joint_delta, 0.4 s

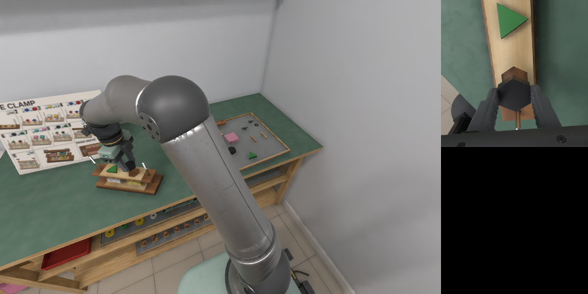R joints -26 28 7 90 -4 63 -26, 510 275 893, -1 -1 -100, 86 -52 0, 38. Torso joints 380. Base. Camera 7 118 1393, 64 -28 -72, -39 -92 0

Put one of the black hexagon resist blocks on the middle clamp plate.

R501509500516499472501491 B500500500
